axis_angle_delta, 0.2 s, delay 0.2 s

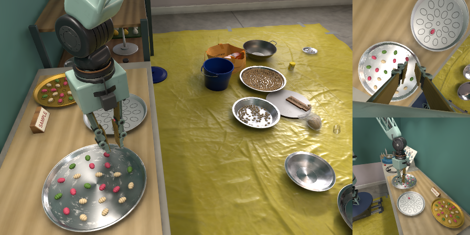R 482 664 86, 1 1 -100, 47 -88 0, 28. Camera -53 538 658, 73 -8 -68, -11 -99 0

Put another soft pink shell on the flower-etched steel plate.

position: -8.7 -0.5 -0.6; rotation: -0.03 0.07 1.00 14.9
